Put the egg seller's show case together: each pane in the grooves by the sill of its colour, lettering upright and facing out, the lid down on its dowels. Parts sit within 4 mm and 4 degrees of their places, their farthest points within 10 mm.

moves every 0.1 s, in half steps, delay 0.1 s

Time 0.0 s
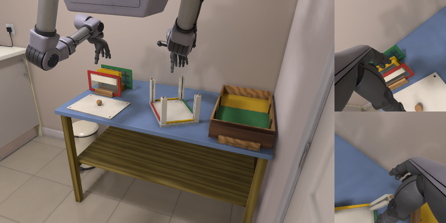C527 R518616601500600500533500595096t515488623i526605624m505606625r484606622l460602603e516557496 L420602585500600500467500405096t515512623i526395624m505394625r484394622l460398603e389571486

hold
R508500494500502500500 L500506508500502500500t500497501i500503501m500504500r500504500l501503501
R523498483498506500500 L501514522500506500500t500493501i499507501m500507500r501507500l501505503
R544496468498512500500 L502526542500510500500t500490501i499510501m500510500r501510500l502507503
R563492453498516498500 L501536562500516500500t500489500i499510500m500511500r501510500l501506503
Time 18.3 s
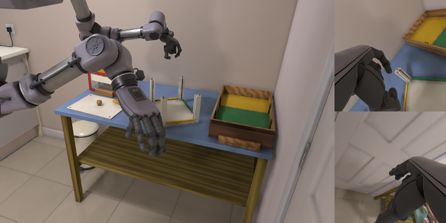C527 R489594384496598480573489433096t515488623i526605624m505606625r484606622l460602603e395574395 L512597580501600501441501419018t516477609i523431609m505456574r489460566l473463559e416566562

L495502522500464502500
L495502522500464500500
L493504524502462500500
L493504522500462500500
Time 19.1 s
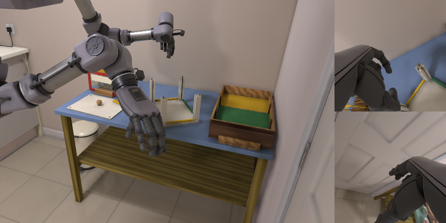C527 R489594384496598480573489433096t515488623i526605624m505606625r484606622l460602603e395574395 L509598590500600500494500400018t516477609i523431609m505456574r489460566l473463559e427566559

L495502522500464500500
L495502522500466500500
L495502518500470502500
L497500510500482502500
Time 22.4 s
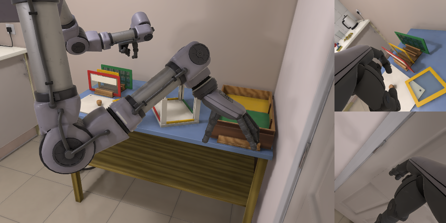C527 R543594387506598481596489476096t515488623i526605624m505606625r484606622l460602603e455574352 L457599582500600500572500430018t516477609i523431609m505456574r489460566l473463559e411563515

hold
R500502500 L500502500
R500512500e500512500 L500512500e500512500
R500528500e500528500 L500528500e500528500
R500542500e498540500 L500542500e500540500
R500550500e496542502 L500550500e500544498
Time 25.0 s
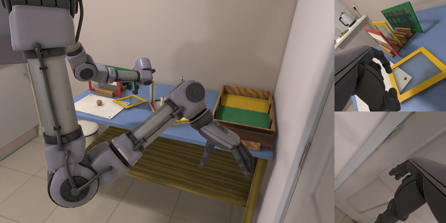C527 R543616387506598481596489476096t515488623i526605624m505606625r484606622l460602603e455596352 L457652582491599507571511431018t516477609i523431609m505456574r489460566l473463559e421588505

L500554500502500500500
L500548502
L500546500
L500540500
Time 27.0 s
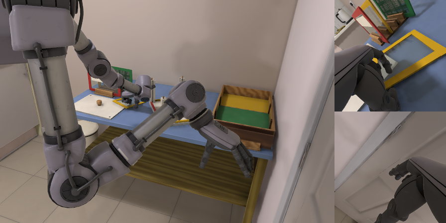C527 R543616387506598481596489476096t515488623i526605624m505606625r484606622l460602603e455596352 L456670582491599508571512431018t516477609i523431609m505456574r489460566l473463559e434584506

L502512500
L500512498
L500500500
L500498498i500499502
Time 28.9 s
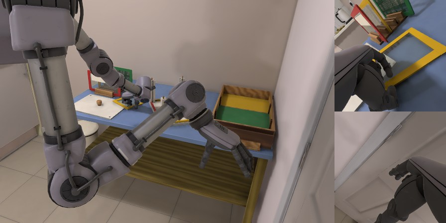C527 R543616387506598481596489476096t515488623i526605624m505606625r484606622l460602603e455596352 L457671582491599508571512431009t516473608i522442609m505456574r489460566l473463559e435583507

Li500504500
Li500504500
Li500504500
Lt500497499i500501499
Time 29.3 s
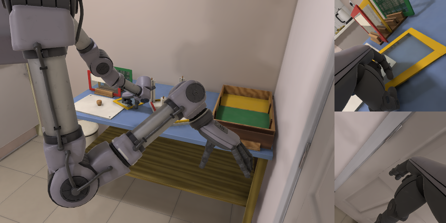C527 R543616387506598481596489476096t515488623i526605624m505606625r484606622l460602603e455596352 L457671582491599508572512431008t516475608i521446609m505456574r489460566l473463559e435583507

Lt500494498i500502498m500500497r500500497l500500498
hold
Lm500500497r500500497l500500497
Lt500497498m500500497r500500497
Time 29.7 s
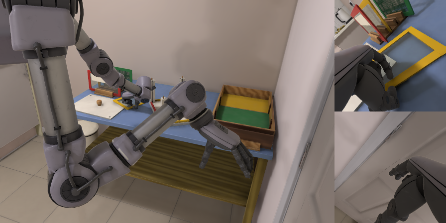C527 R543616387506598481596489476096t515488623i526605624m505606625r484606622l460602603e455596352 L457671582491599508572512431006t516472609i522445609m505456572r489460563l473463558e435583507

Lm500500497l500500498
Lm500500497r500500497l500500498
hold
Lm500500497r500499497l500500498
hold
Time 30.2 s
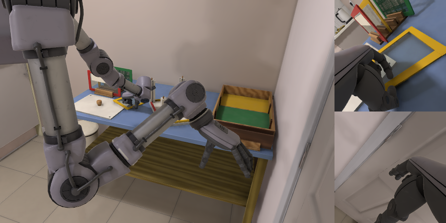C527 R543616387506598481596489476096t515488623i526605624m505606625r484606622l460602603e455596352 L457671582491599508572512431006t516472609i522444609m505456567r489459559l473463555e435583507

L494498496
L491494489m500499498r500499499l500499499
L483496481500502500500t501497499i500507498
L479498475502504500500
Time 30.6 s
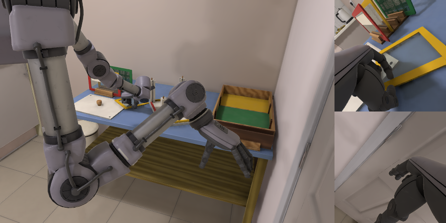C527 R543616387506598481596489476096t515488623i526605624m505606625r484606622l460602603e455596352 L455670580491599508571512431005t515471608i522445610m505456565r488458557l473462553e429587504

L476500471500504500500l500499499
L478502469500506500500
L482500469500510500500t501496499l500499499
L484500465500516500500
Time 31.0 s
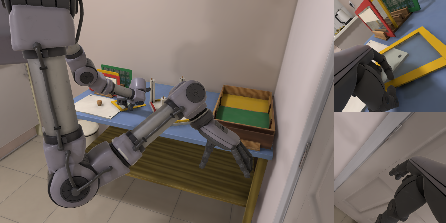C527 R543616387506598481596489476096t515488623i526605624m505606625r484606622l460602603e455596352 L451670573492599509568512427005t515471609i521446610m505455564r488458557l472461552e418592498

L484500463500520500500
L484500465500522500500
L486500465500522500500
L486502465500520500500
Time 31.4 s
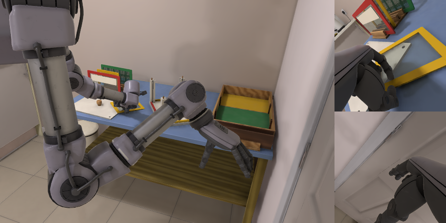C527 R543616387506598481596489476096t515488623i526605624m505606625r484606622l460602603e455596352 L447670566493599510555512417005t515471609i521446611m505455564r488458557l472461552e406595491

L486502463500520500500
L486500465500520500500
L491500479500512500500
L496500494
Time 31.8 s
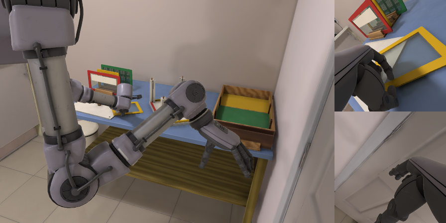C527 R543616387506598481596489476096t515488623i526605624m505606625r484606622l460602603e455596352 L444670559494599511544512411005t515471609i521446611m505455564r488458557l472461552e397596485

hold
L500500500
hold
hold
L503500478500510500500i499506496
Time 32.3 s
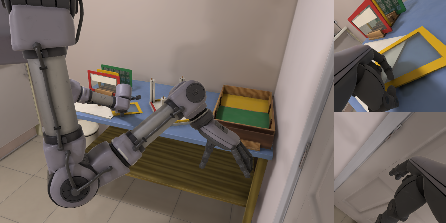C527 R543616387506598481596489476096t515488623i526605624m505606625r484606622l460602603e455596352 L444670559495599511544512411005t515471609i521446611m505455564r488458557l472461552e397596485

L504500456500522500500
L503502444500526500500
L503500448500526500500
L505500450500524500500
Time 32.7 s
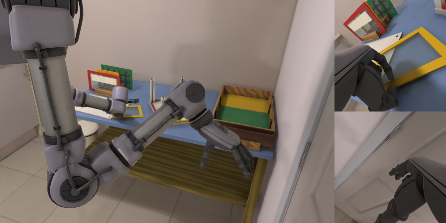C527 R543616387506598481596489476096t515488623i526605624m505606625r484606622l460602603e455596352 L446670549496599512528512405005t515471609i521446611m505455564r488458557l472461552e391596477

L505500448500524500500
L505502448500524500500
L506504454500522498500
L506504454500522498500
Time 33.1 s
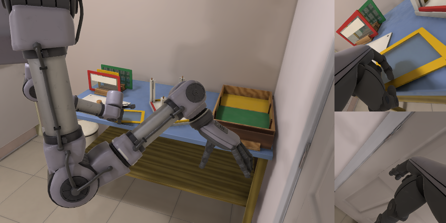C527 R543616387506598481596489476096t515488623i526605624m505606625r484606622l460602603e455596352 L447670538499599512511512401005t515472609i521446611m505455564r488458557l472461552e386595468

L506504454500522500500
L504504454500520500500
L504504456500520500500
L503502472
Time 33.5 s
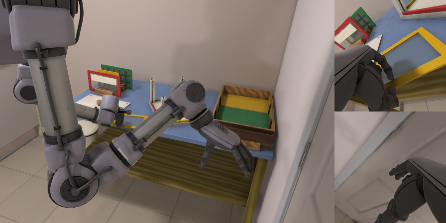C527 R543616387506598481596489476096t515488623i526605624m505606625r484606622l460602603e455596352 L448671528500599512495512401006t515472609i521446611m505455564r488458557l472461552e382594460

L502500492500504500500
hold
L500500502
hold
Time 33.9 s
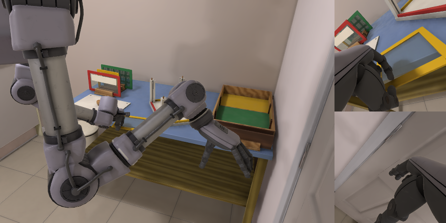C527 R543616387506598481596489476096t515488623i526605624m505606625r484606622l460602603e455596352 L449671527500599512493512401005t515472609i521446610m505455564r488458557l472461552e382593459

hold
L500500500
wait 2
Lt501498500i500503498
Lt499500500i500501500
Lt500501500i500499500
Lt500502500
Lt501503500i501492500m500501504r500501504l500501503
Lt500505499i501489499m500501507r500501505l500501505
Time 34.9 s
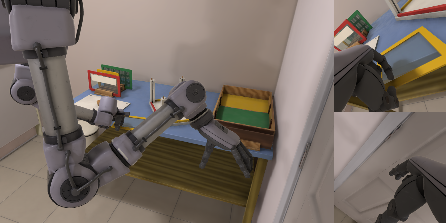C527 R543616387506598481596489476096t515488623i526605624m505606625r484606622l460602603e455596352 L449671527501599512493512401008t516473609i522444610m505456565r488458558l472461552e382593459

Lt500508501i501487500m500501507r500502506l500502505
Lt500506500i501490500m500500506r500501505l500501504
Lt500503500l500501503
Lt500499499r500500502l500500502
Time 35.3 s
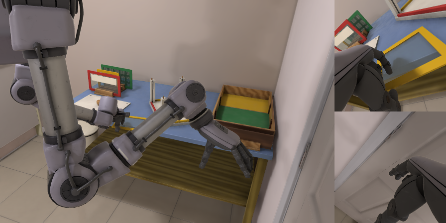C527 R543616387506598481596489476096t515488623i526605624m505606625r484606622l460602603e455596352 L449671527501599512493512401021t516480609i523431610m505457573r489460565l473462558e382593459

Lm500500501r500500501
Lt500497500
hold
L500498500
L500492500
L498482498
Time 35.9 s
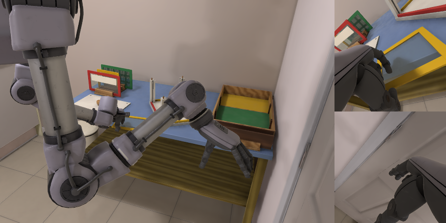C527 R543616387506598481596489476096t515488623i526605624m505606625r484606622l460602603e455596352 L449670527501599512493512401018t516477609i523430610m505457574r489460566l473462559e382593459

L500466492
L505446480
L505452478
L503476488
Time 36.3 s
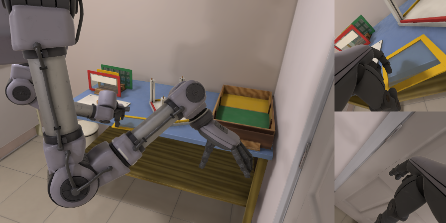C527 R543616387506598481596489476096t515488623i526605624m505606625r484606622l460602603e455596352 L449661524501599512493512401018t516476609i523430610m505457574r489460566l473462559e380592454

L500496498
hold
hold
hold
hold
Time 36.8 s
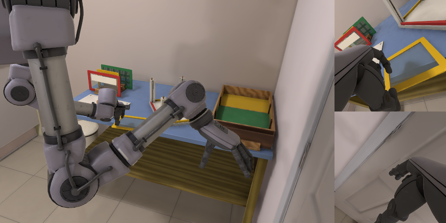C527 R543616387506598481596489476096t515488623i526605624m505606625r484606622l460602603e455596352 L449660523500599512493512401018t516476609i523430610m505457574r489460566l473462559e380592454

Lt500502503i500496505m500500504r500500501
Lt499511512i501485514m500497521r500502513l500502506
Lt499525516i502473515m500475543r500489539l500499527
Lt500531511i502473509m500451545r497453554l496475546
Li502480501m500442529r495436541l489443540
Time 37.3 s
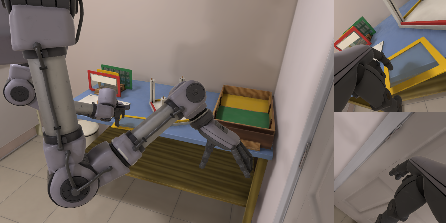C527 R543616387506598481596489476096t515488623i526605624m505606625r484606622l460602603e455596352 L449660523501599512493512401064t514499625i525403626m505436616r489450605l473462587e380592454

Lr496451518l488440518
Lt500505498m500480500r498477501
Lt500503499r499489498l496483494
hold
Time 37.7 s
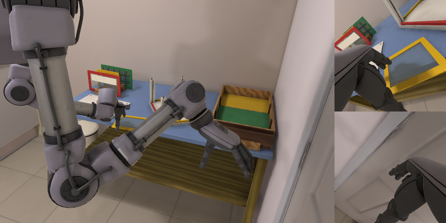C527 R543616387506598481596489476096t515488623i526605624m505606625r484606622l460602603e455596352 L449660523501599512493512401096t515511623i526396625m505395625r484399623l461402605e380592454

Ll499496498
Lr500498500
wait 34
L504500492512502497500t500494501i500501500m500502500r500502500l500501501
L507500484524506495500t500490501i500505500m500505500r500505500l501503502
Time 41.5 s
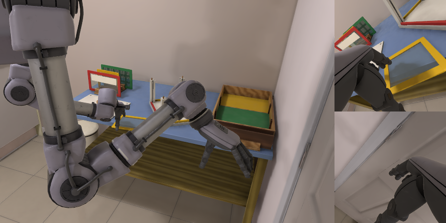C527 R543616387506598481596489476096t515488623i526605624m505606625r484606622l460602603e455596352 L450660523501599514493514401096t515512623i526396625m505394625r484394622l460398603e380592453

L509500480528506495500t500488501i499507500m500509500r501508500l501506503
L511500483528506495500t500489500i499509499m500510500r501510500l502508504
L511502483528506495500t500489500i499509499m500511500r501510500l502508504
L507504480528508495500t500489500i499510500m500511500r501511500l502508503
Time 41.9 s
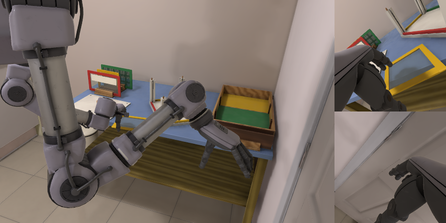C527 R543616387506598481596489476096t515488623i526605624m505606625r484606622l460602603e455596352 L452660520505594534490535407078t515498624i525406625m505404625r485403622l462406607e380591449

L507502482528508495500t500489500i499510500m500511500r501511500l502509502
L509502484528506495500t500488500i499511500m500511500r501511500l502510501
L511502485528506494500t500489500i499511500m500511500r501511500l502510500
L511502483528508494500t500497500i499510500m500511500r501511500l502509500
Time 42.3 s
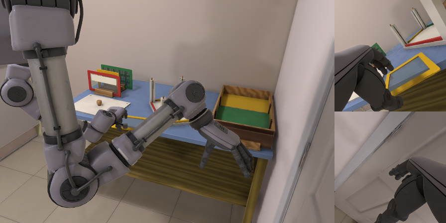C527 R543616387506598481596489476096t515488623i526605624m505606625r484606622l460602603e455596352 L454660517509584553487554417051t515485624i524419625m505418625r486417622l465418610e381591449

L509502484528508495500t500498500i500505500m500505500r500505500l501504500
L511506489526506495500t500498500i500503500m500505500r500505500l501504500
L510520509516504497500l501503500
L510534531t500499500m500501500
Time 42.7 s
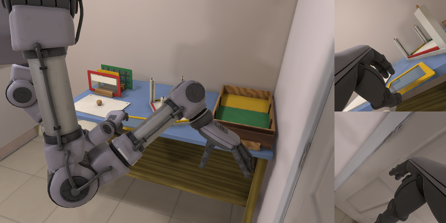C527 R543616387506598481596489476096t515488623i526605624m505606625r484606622l460602603e455596352 L456661515515571568485570430039t515481624i523427625m505426625r487425622l466425610e386593452

L508538540t500491498i500506499m500502499
L508534534t500499500i500501500m500501500
L505528526t500495500i500502500m500502500
L505520520t500503501i500497501m500499501
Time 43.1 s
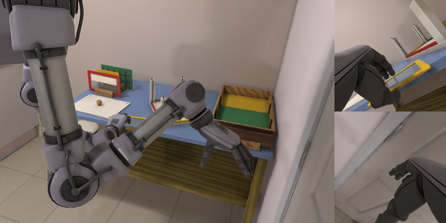C527 R543616387506598481596489476096t515488623i526605624m505606625r484606622l460602603e455596352 L458669522516570569485571431032t515476624i523430625m505428625r487427622l466427610e392596461

L501512512
Lm500499500
hold
L500500498
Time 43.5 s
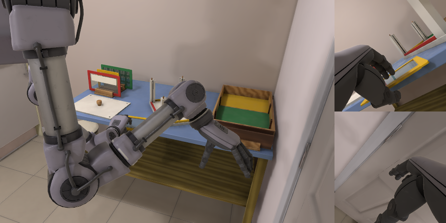C527 R543616387506598481596489476096t515488623i526605624m505606625r484606622l460602603e455596352 L458671525515571569485571431035t515478624i523428626m505428625r487427622l466427610e393596462

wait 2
Lt500497500i500505500m500503500r500504500l501503500
Lt500495500i499506500m500505500r500505500l501504500
Li499506500r500505500l501504500
Lt500496500i499506499m500505500r500505500l501505500
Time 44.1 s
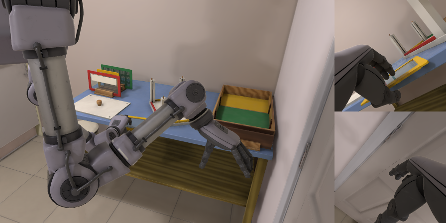C527 R543616387506598481596489476096t515488623i526605624m505606625r484606622l460602603e455596352 L458671524515571569485571431028t515475624i522432626m505431625r487431622l467430610e393596462

Lt500496500i499506499m500505500r500505500l501505500
Li499506500m500505500r500505500l501505500
Lt500496500m500505500r500505500l501506500
Lt500496500i500504500m500505500r500505500l501506500
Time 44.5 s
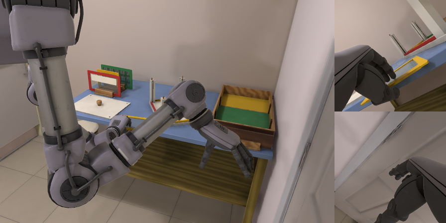C527 R543616387506598481596489476096t515488623i526605624m505606625r484606622l460602603e455596352 L458671524515571569485571431017t515471624i522439625m505437625r488437622l468435610e393596462

Lt500496500i500501500m500505500r500505500l501506500
Lt500496500m500499500r500506500l501506500
Lt500498499i500502499m500501499r500505500
Lt500494498i500505499m500502499
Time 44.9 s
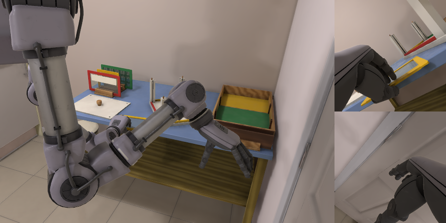C527 R543616387506598481596489476096t515488623i526605624m505606625r484606622l460602603e455596352 L458671524515571569485571431013t515468625i522440626m505439626r488443622l470443610e393596462

Lt500494498r500502499
Lt500493498i500505499m500502500r500502499l500501500
Lt501492498i500505498m500503499r500503499
Lt501491497i500505498r500502499
Lt501489497i500506498m500504499
Ll500501500
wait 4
L500490502t502483495i499509497m500506498r500502499
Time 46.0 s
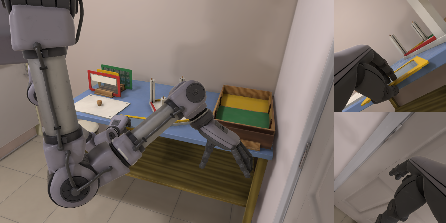C527 R543616387506598481596489476096t515488623i526605624m505606625r484606622l460602603e455596352 L458670524515570569485571431010t515467624i521442625m505440625r488444622l470446610e394596462

L500478504496498502500t502482494i499510497
L502462508484498505500t502481493i499511496m500507497
L503450514472498506500t502482493i499512495m500508496r500503499l500501500
L503440516466500506500t502482493i499513495m500509496
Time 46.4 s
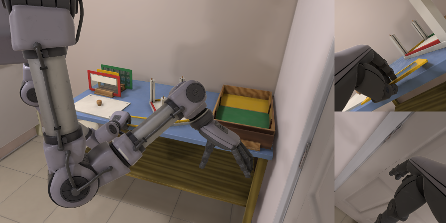C527 R543616387506598481596489476096t515488623i526605624m505606625r484606622l460602603e455596352 L459663526512578561484563424005t515463623i521443625m505441625r488444622l470446610e386594458

L503440516466500506500
L503442514468500508500t502482493i499514494r500504498
L503444516468500508500
L503442516466500508500t503481493i499515494r500504498
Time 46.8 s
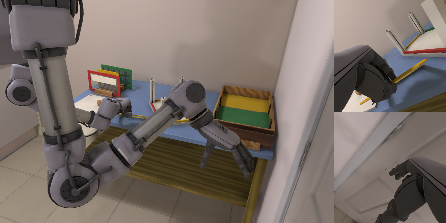C527 R543616387506598481596489476096t515488623i526605624m505606625r484606622l460602603e455596352 L459651529508591540481540411001t515460622i521444625m505444624r489445621l471447610e380592454

L503444516466498508500t503481492
L503444516466498508500t503481492i499517493m500506498
L505444516468500508500t502481492i498519492m500508497l500501500
L505444516466500508500t502481491i498520491
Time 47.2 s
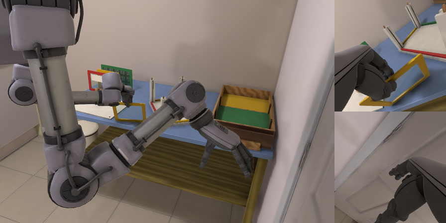C527 R543616387506598481596489476096t515488623i526605624m505606625r484606622l460602603e455596352 L460639531504599515480515403000t516458622i521444625m505444624r489446621l471447610e383594458

L505442518468500508500t502479491i498521491m500509496r500503499l500502500
L507428526480502507500t503478490i498521490
L508414534
L508410538t503476488i498522489m500510495r500504499
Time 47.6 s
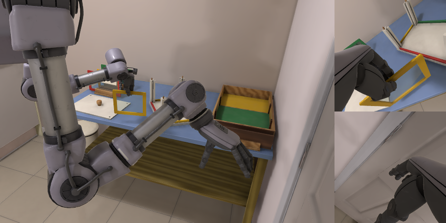C527 R543616387506598481596489476096t515488623i526605624m505606625r484606622l460602603e455596352 L461623536500600499478499402000t516458622i521444626m505445625r489446621l471448610e386595474

L508410540500498500500
L510406543t503474487i498523488
L510406541i498524488r500505498
L508410538t504473485m500511494
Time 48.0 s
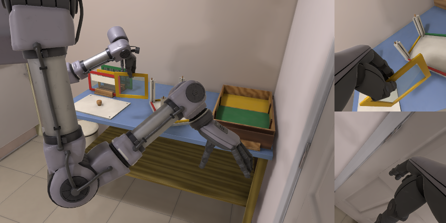C527 R543616387506598481596489476096t515488623i526605624m505606625r484606622l460602603e455596352 L463604545500600499479499402000t515458622i521445626m505445625r489446621l471449610e390593494

L508414536
L505446524
hold
Lt504473486i498525487
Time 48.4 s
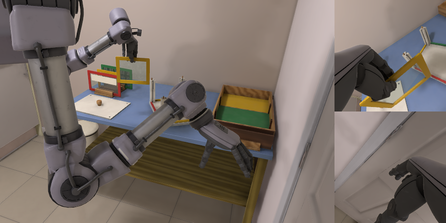C527 R543616387506598481596489476096t515488623i526605624m505606625r484606622l460602603e455596352 L464592550500600499479499402000t516458622i521444626m505445625r489447621l471449610e392588507

hold
L504500500
L518500499500498500500
L536500494500494500500
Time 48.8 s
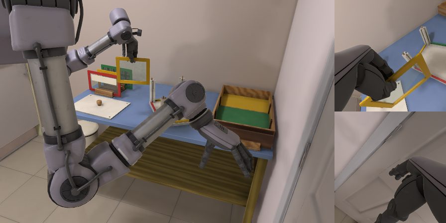C527 R543616387506598481596489476096t515488623i526605624m505606625r484606622l460602603e455596352 L465592550500600499480499402000t516458622i521445626m505445624r489447621l471449610e396589505

L561500489498490500500
L583500484498486500500
L595498483498484500500t503474487
L597498481498486500500
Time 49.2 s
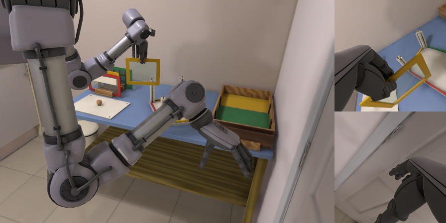C527 R543615387506598481596489476096t515488623i526605624m505606625r484606622l460602603e455596352 L482592547500600497489497401000t516458622i521445626m505445624r489447621l471449610e424593491

L597500481498486500500
L599500481498484500500
L597500481498484500500
L597500481498484498500
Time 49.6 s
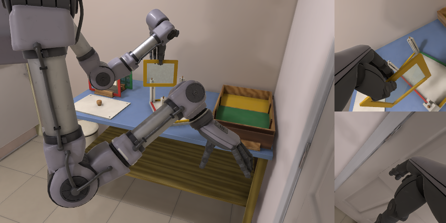C527 R543616387506598481596489476096t515488623i526605624m505606625r484606622l460602603e455596352 L503592543500600495501495400000t515458622i521445626m505445624r489447621l471449610e446586482

L591500483498486498500
L585500484498486498500
L567498490500488498500
L544498492500492500500
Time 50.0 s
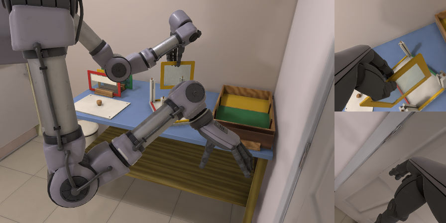C527 R543616387506598481596489476096t515488623i526605624m505606625r484606622l460602603e455596352 L521592539501600495511495401000t515458622i521445626m505445624r489447621l471449610e460577479

L520500497i498526486m500511493r500504499
L506500498
hold
L500500500500500498500
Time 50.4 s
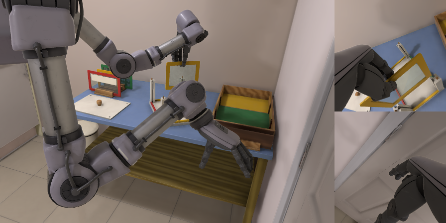C527 R543616387506598481596489476096t515488623i526605624m505606625r484606622l460602603e455596352 L524592539501600494513494401000t515458622i521445625m505446624r489447621l471449610e462575479

L500500500
L500502500500500502500
L508514500497500510500
L518526503493500516500
